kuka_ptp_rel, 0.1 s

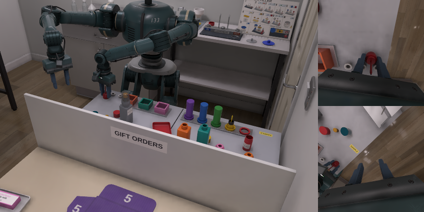R joints 108 41 -106 79 -76 89 -15, 540 -258 171, 0 0 -100, 78 -63 0, 45. L joints 97 -13 -112 84 -80 68 74, 345 -141 22, 0 0 -100, -34 -94 0, 31. Torso joints 397. Base. Camera 1509 394 795, -81 -18 -56, -23 97 3

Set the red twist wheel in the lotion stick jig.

L: PTP_REL {A1 0.31, A2 0.09, A3 0.28, A4 0.16, A5 0.22, A6 0.23, A7 0.01}
L: GRIP(23.1)
